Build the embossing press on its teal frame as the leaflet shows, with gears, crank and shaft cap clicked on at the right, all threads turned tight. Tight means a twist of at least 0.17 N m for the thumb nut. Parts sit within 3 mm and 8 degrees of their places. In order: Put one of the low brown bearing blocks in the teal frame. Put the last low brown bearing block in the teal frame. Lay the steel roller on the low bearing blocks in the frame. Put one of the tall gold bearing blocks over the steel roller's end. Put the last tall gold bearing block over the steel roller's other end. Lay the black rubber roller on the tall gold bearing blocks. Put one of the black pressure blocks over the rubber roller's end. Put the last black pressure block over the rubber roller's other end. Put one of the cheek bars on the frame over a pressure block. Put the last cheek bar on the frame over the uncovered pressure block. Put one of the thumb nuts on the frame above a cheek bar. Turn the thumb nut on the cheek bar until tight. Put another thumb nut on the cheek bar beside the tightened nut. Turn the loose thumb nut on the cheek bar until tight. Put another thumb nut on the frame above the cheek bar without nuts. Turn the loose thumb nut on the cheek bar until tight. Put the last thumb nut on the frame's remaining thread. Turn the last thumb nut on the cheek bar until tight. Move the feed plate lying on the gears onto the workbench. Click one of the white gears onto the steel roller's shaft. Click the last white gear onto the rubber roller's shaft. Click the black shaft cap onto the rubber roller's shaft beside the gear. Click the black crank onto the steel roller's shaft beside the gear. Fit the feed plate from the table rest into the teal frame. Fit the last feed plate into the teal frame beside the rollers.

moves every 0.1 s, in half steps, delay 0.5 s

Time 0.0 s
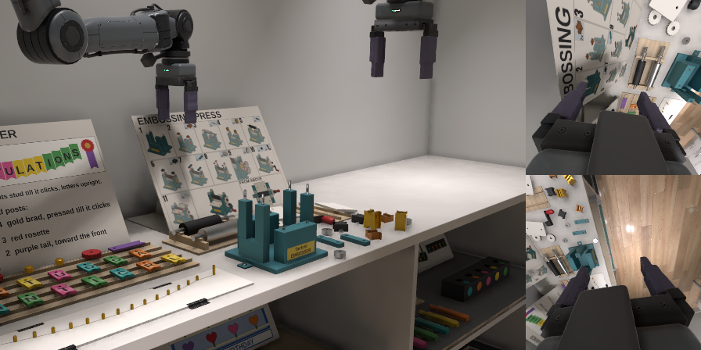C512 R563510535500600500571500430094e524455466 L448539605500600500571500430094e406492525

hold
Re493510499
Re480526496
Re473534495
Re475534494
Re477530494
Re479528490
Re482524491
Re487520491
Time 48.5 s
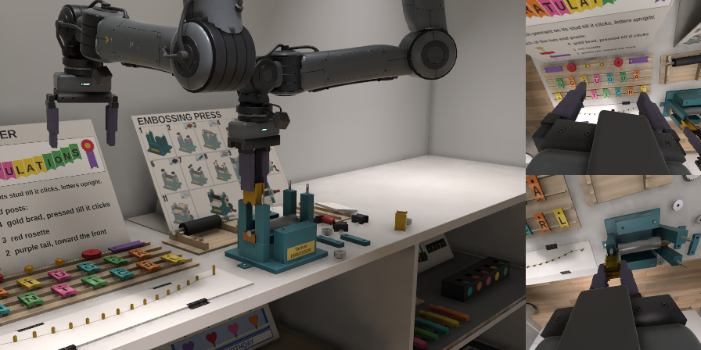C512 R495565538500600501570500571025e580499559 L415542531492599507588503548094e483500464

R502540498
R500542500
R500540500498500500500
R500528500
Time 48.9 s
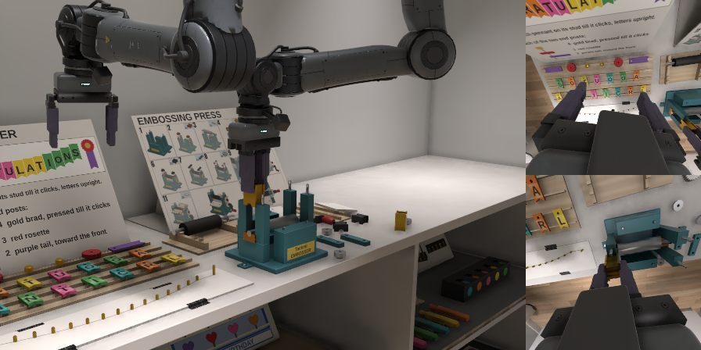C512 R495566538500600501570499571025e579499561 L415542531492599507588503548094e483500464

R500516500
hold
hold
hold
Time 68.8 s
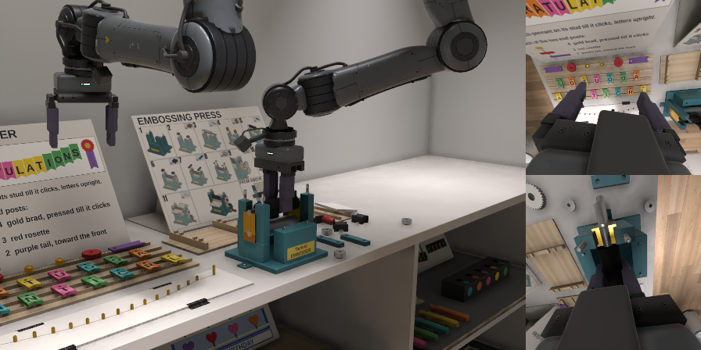C512 R507578550500600500571500430041e594496556 L415542531492599507588503548094e483500464

R500482500
R502462502500502500497
R505436507
R512418512500506500500
R528434534500516500500
R544464555500526498500
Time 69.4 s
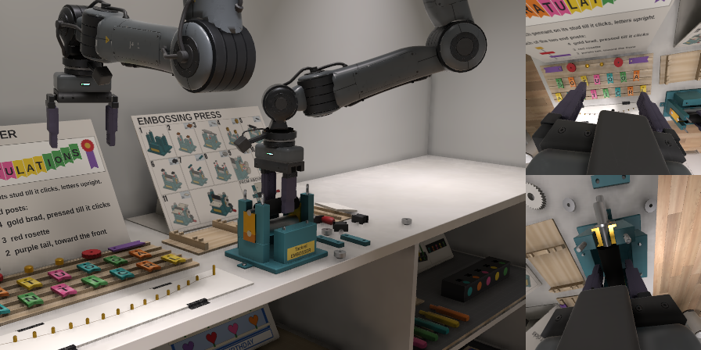C512 R507576550500600500571500430042e594495556 L415542531492599507588503548094e483500464

R557500572500532498500
R563526583500536500500
R569538587500540500500
R569540587500540498500
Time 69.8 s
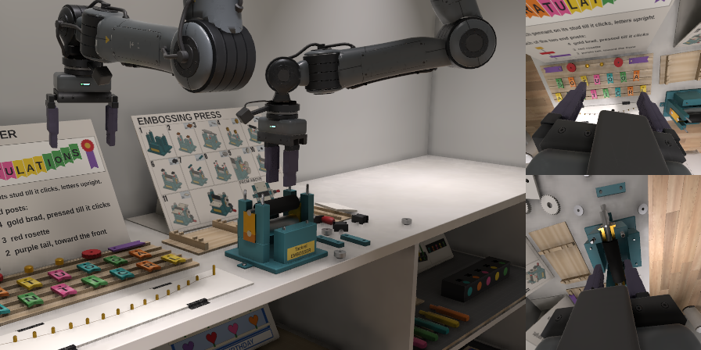C512 R509562553499600500568501427039e598494556 L415542531493599507588503548094e483500464

R569540588502540498500
R571540589502538498500e439506446
R568550582502536498500e434514473
R557562574502534500500e437520498
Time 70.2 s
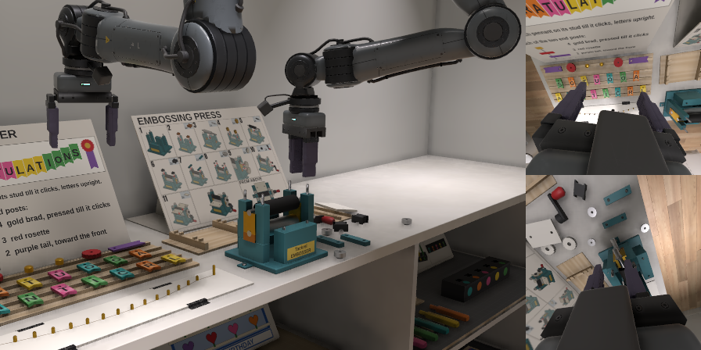C512 R524565572499600499544499410039e605489536 L415542531493599507588503548094e483500464

R538572548502522500500
R519574526500512500500
R508554510
R500526502
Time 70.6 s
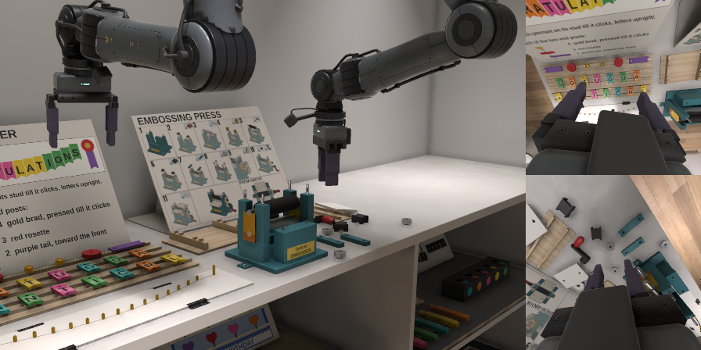C512 R540574591500600500516500401039e590490522 L415542531492599507588503548094e483500464

R500510500
hold
hold
hold
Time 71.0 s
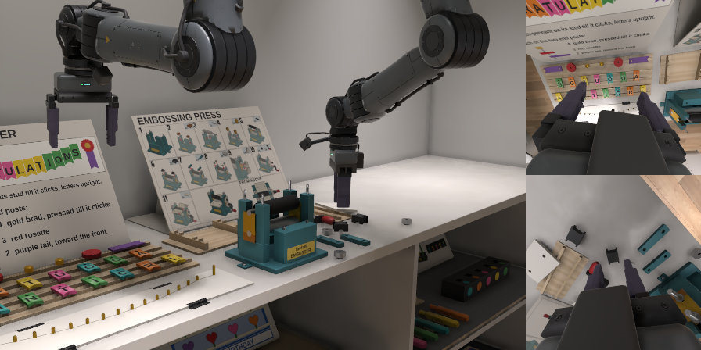C512 R545588598500600499504499400039e584493526 L415542531492599507588503548094e483500464

hold
R500510500
R500522500
R498530500
R500534500
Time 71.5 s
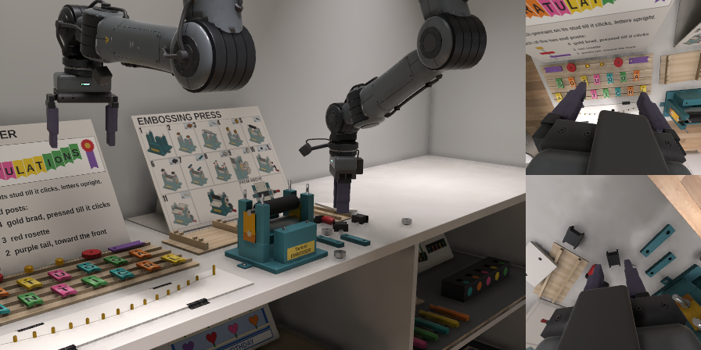C512 R545590598500600500504500400039e583494527 L415542531492599507588503548094e483500464

R500528500
R500518500
hold
R500502500
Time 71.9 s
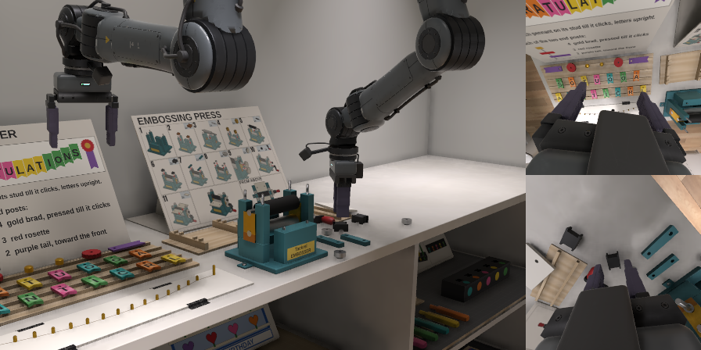C512 R545593598500600500504500400039e583494528 L415542531492599507588503548094e483500464

R500500500502500500461
hold
hold
hold
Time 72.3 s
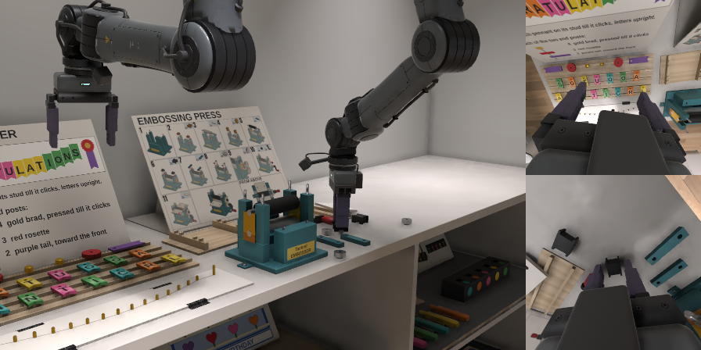C512 R545599598500600500504500400039e581495531 L415542531492599507588503548094e483500464

hold
hold
hold
hold
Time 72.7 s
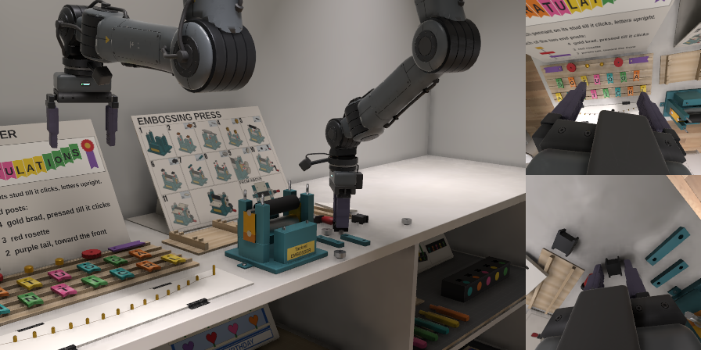C512 R545599598500600500504500400039e582495530 L415542531492599507588503548094e483500464

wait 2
R500482500
R500458500e515492487
R500424500
R498396500498498500500
R491384492498492500500
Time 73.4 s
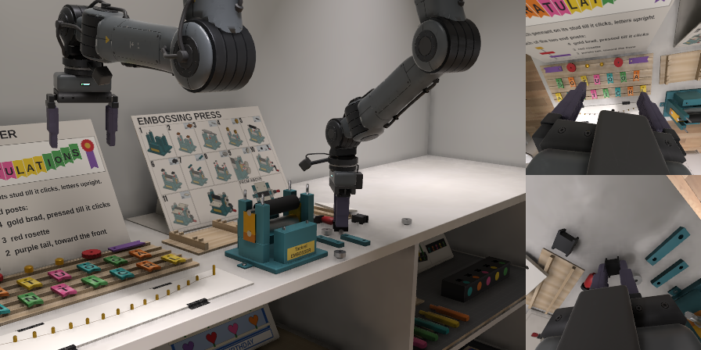C512 R545599598500600500504500400025e582495530 L415542531492599507588503548094e483500464

R485384483500480498500
R465408459500452498500
R445436435498424500500
R432464418498410500500
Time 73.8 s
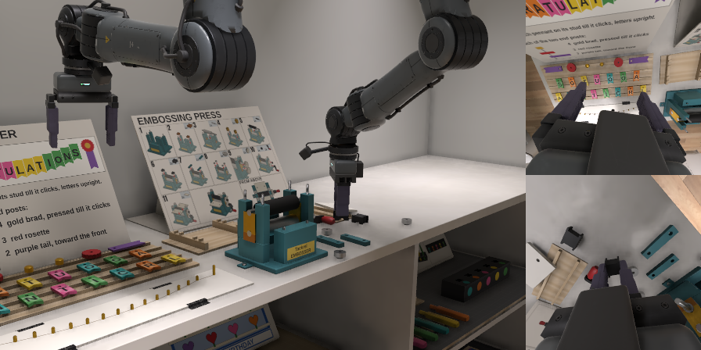C512 R545586598500600501504501400025e584492524 L415542531493599507588503548094e483500464

R425482412498404500500
R426490410498402502500
R426492410498400502500
R426492408498400502500
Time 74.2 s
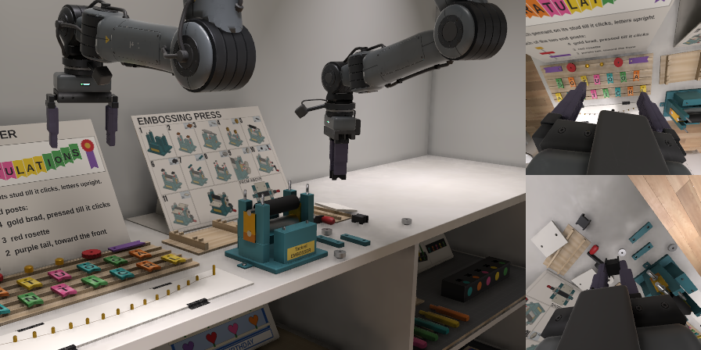C512 R539564591500600501531501405025e595488522 L415542531493599507588503548094e483500464

R425492412498400500500e452532548
R424492410498400500500e432534528
R425492412498402502500e424530514
R430498417498408500500
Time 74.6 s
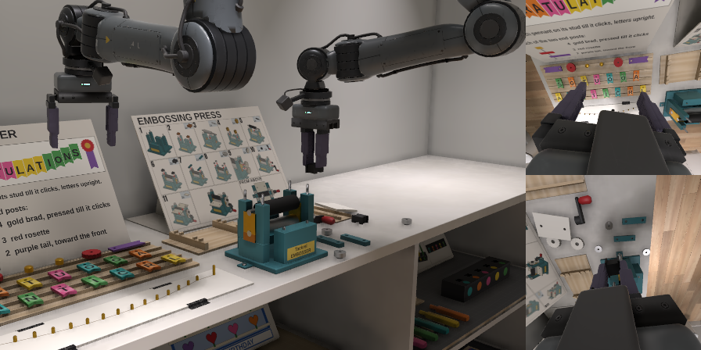C512 R523559572500600500586500450025e605489541 L415542531492599507588503548094e483500464

R437508425498418500500
R455530449498444500500
R479548473500470500500
R493542493500488502500
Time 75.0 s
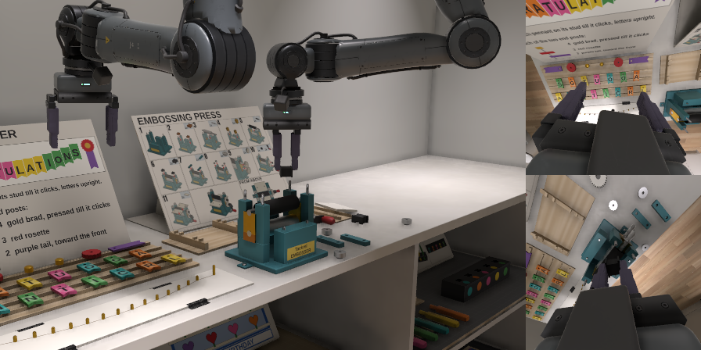C512 R507557552500600500597500523025e593496551 L415542531492599507588503548094e483500464

R500526500
R502512500498500500500
hold
hold
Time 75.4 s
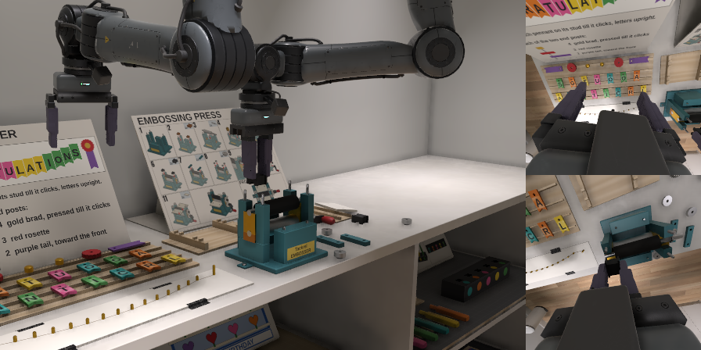C512 R495561538501600500573500569025e579499556 L415542530492599507588503548094e483500464

hold
hold
R500502500
R500506500
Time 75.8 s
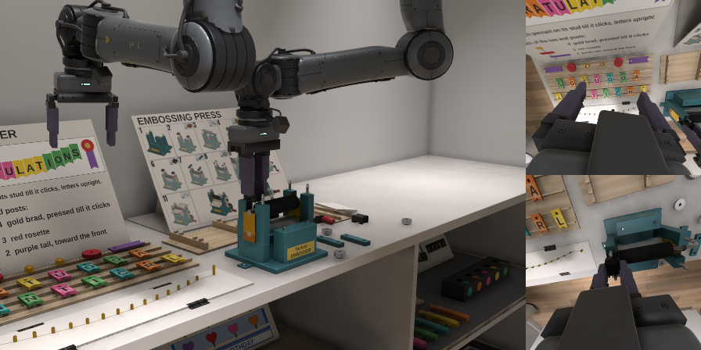C512 R495566538500600499570500571025e579499559 L415542531492599507588503548094e483500464

R500508500
R500508500
R500510500
R500510500
R500508498
R500508500
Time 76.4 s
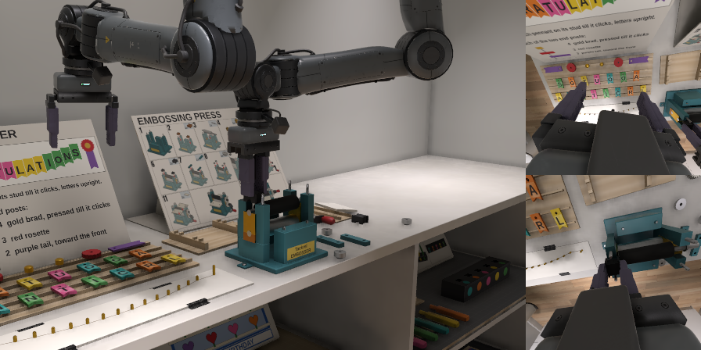C512 R495567538500600499570500571025e578499560 L415542531492599507588503548094e483500464

R500508500
R500508500
hold
hold
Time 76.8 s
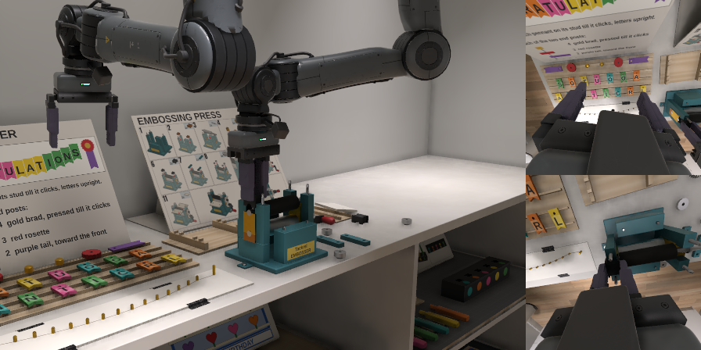C512 R495569538500600499570500571025e578499561 L415542531492599507588503548094e483500464

hold
hold
R500500500500498500510
R500500500500498500509
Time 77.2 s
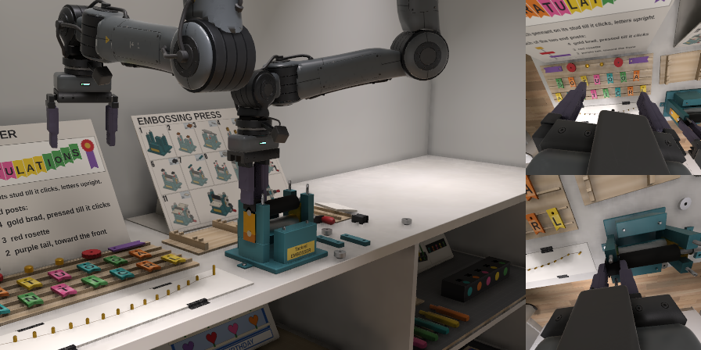C512 R495571538500600499570500571025e577499562 L415542531492599507588503548094e483500464

hold
hold
hold
hold
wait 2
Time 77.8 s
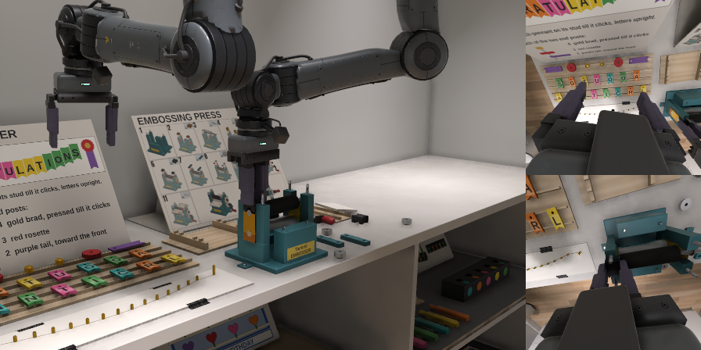C512 R495571538500600499570500572027e577499563 L415542531492599507588503548094e483500464

R500482500
R502460502500500500506
R511440514
R527432532
R552458559
R568492582
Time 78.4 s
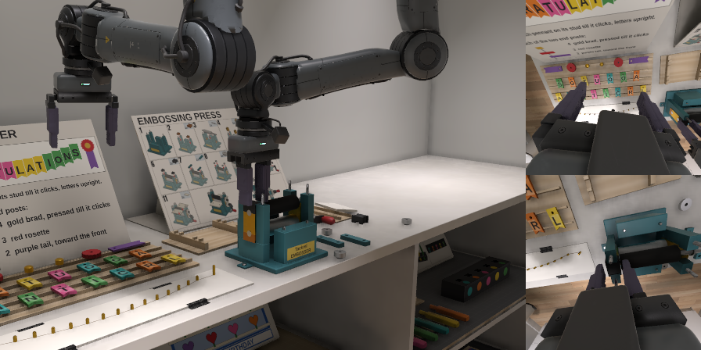C512 R495569538500600499570500572034e578499561 L415542531492599507588503548094e483500464

R576514594502500500500
R576524592
R576528592e542484494
R576526594e530486493
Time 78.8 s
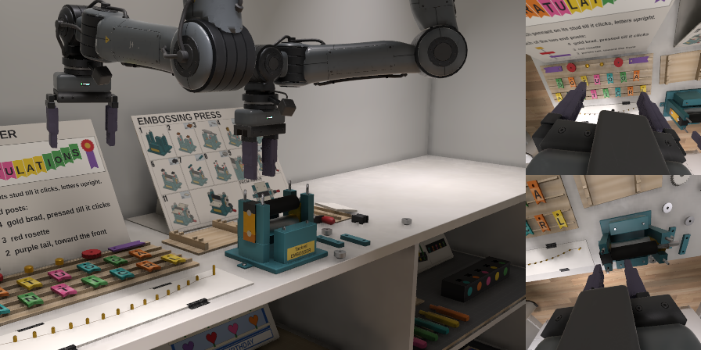C512 R501557545500600499570501572040e587497549 L415542530493599507588503548094e483500464

R576526594e525488499
R576528592
R578528592
R576526592
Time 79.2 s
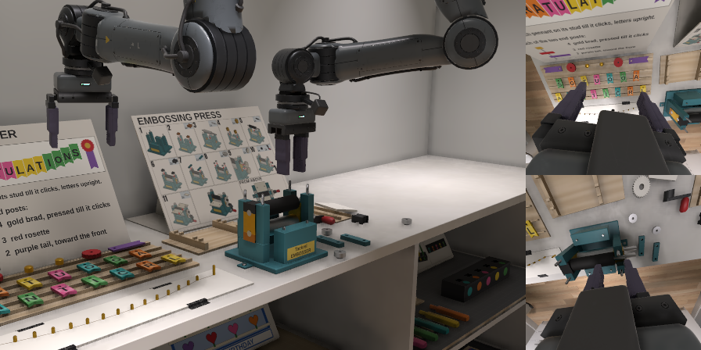C512 R518562566499600499570501572040e600493546 L415542531493599507588503548094e483500464

R576526594
R576528594
R572536589
R566546580
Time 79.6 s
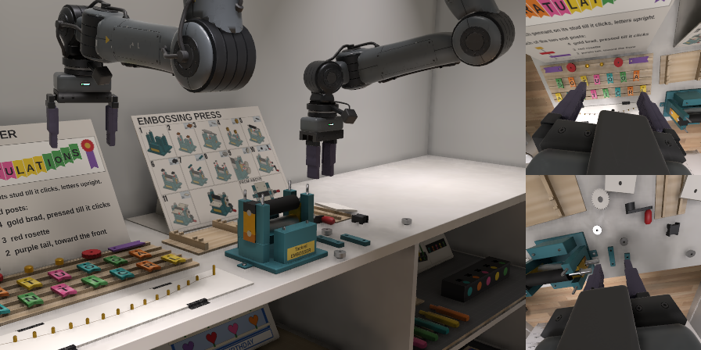C512 R536568586499600499570501572040e604491547 L415542531493599507588503548094e483500464

R546562556
R527572532
R510556512502498498500
R502530502
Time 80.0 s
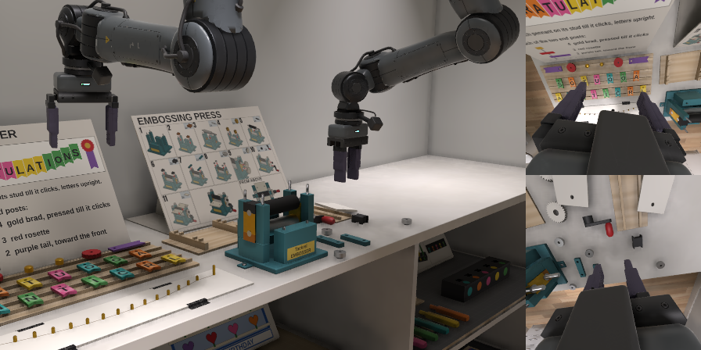C512 R550574604500600499570501572040e608489554 L415542531493599507588503548094e483500464

R500512498
hold
hold
R498510498
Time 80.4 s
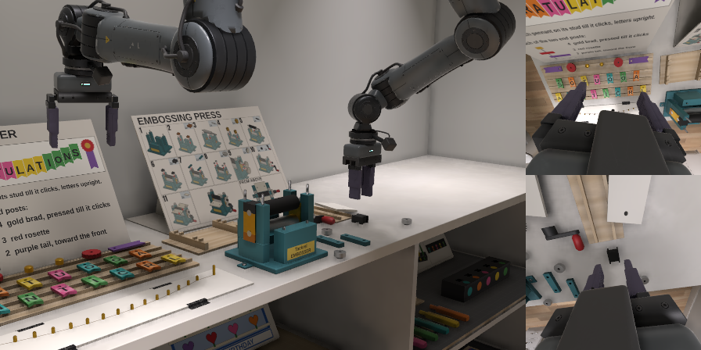C512 R559589616500600500569500572040e610487565 L415542531492599507588503548094e483500464

R501522496500502500500
R501530496
R500534498
R500528500
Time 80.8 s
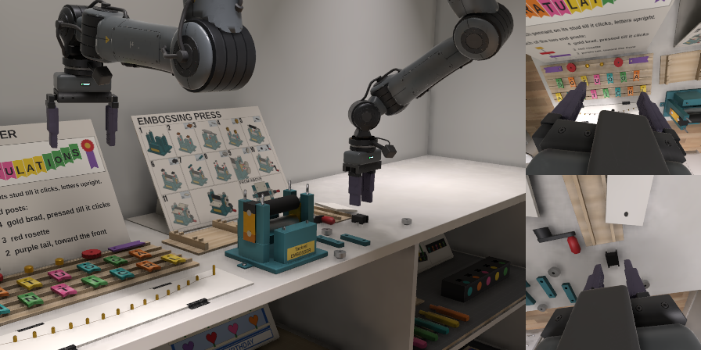C512 R559590615500600500569500572040e610487565 L415542531492599507588503548094e483500464

R500518500
R500508500
hold
hold
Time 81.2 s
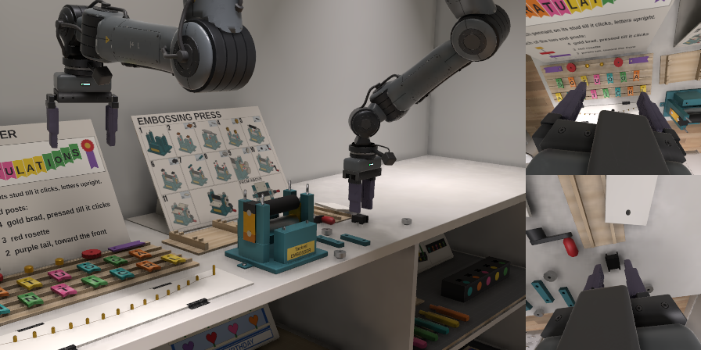C512 R559597615500600500570500572040e608488566 L415542531492599507588503548094e483500464

R500500500500500502461
hold
hold
hold
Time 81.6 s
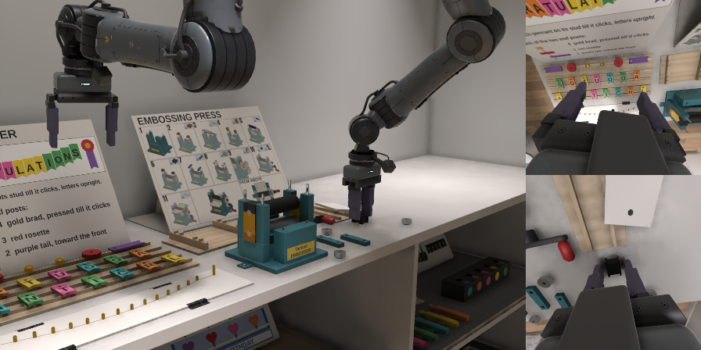C512 R559599615500600500570500572040e607489567 L415542531492599507588503548094e483500464

hold
hold
hold
hold
R498482498
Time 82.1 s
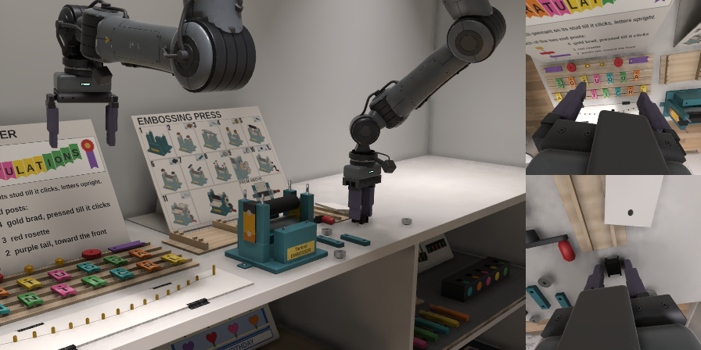C512 R559599615499600500570500572033e607489567 L415542531492599507588503548094e483500464

R495462493
R479448472
R460442445
R443442426
R437442417
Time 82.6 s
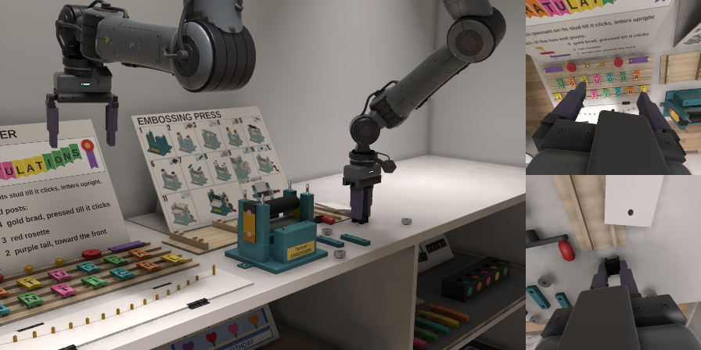C512 R559597615499600500570500572025e608488566 L415542531492599507588503548094e483500464

R433442414
R433444414
R433444414
R433444414500502500500
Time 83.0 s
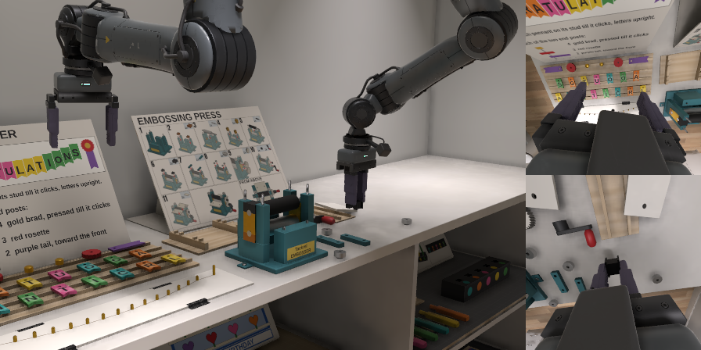C512 R551585604499600500570500572025e610488558 L415542531493599507588503548094e483500464

R433444414
R435446414
R441456424
R453474438
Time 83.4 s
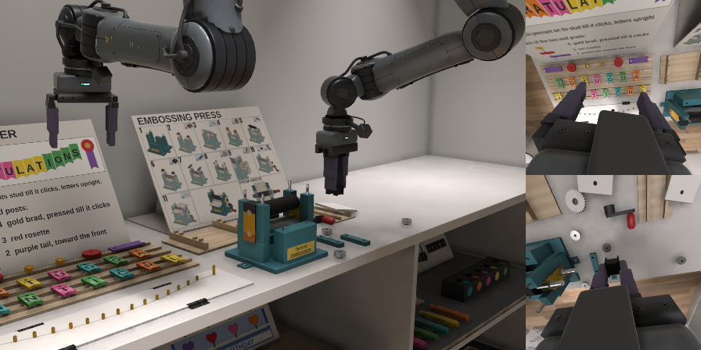C512 R539573588499600500570500572025e609488549 L415542531492599507588503548094e483500464

R467508461
R484538479
R495538493
R500522500
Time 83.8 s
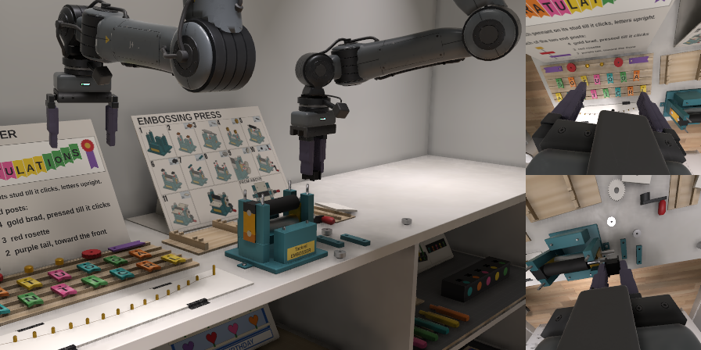C512 R523560567500600501570500571025e606490544 L415542531492599507588503548094e483500464

R500510500
hold
hold
hold
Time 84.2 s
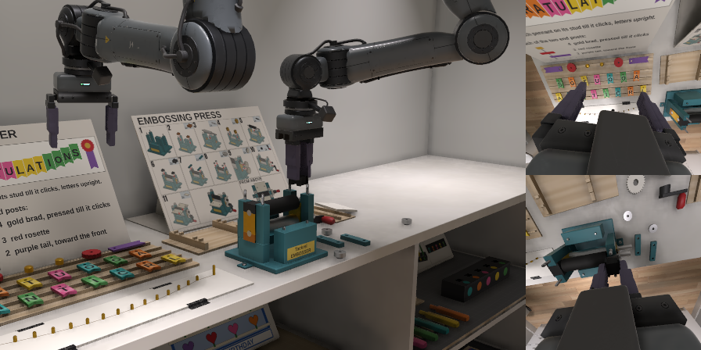C512 R518565561500600501570500571025e604491555 L415542531492599507588503548094e483500464

hold
R500504498
R500508498
R502508500
R500508500
R500510500
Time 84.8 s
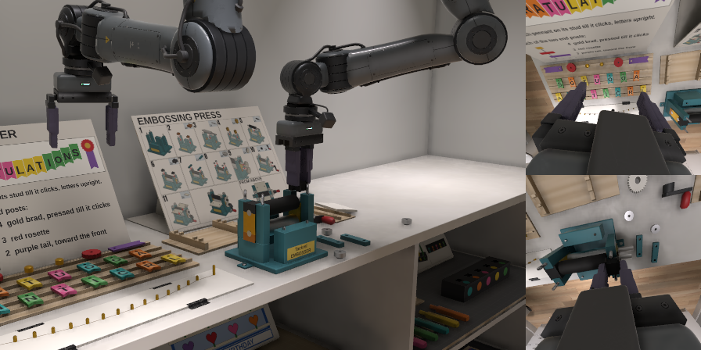C512 R518566561499600500570500571025e604491555 L415542531492599507588503548094e483500464

R500510500e498500520
R500508500e498500520
R500508500e498500512
R500510498e501502506
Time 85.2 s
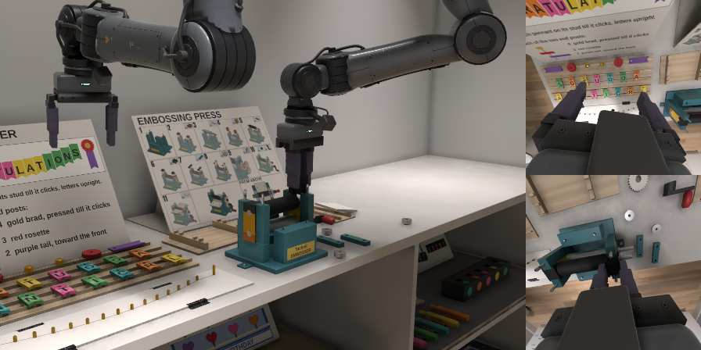C512 R518568561499600500570500571025e604491557 L415542531493599507588503548094e483500464

hold
R500502500
hold
hold
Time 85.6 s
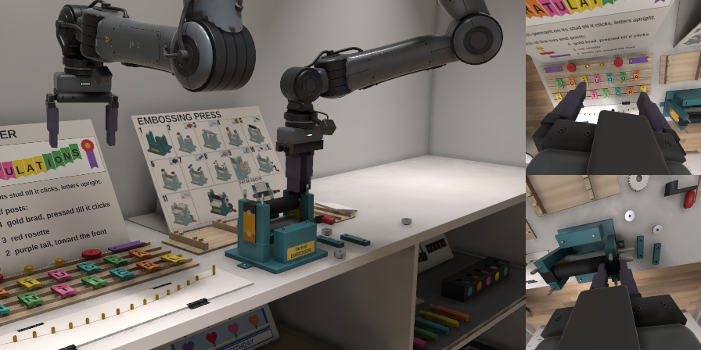C512 R518570561499600500570500571025e603491561 L415542531492599507588503548094e483500464

R500500500500500500510
R500500500500500500509
hold
hold
hold
